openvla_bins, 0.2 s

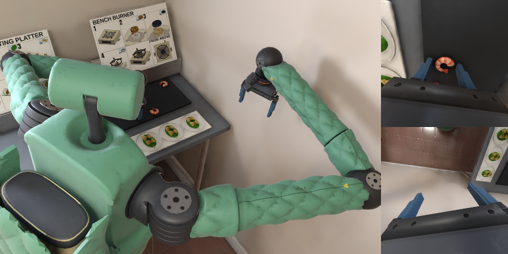R 242 -78 1441, -10 70 71, -81 -47 34, 110. L -261 -70 1898, -10 69 71, -47 -66 58, 58. Base. Camera 1365, 10 -69 -71

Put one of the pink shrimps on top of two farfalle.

128 128 128 128 128 128 255 128 130 131 128 128 128 135 128 128 128
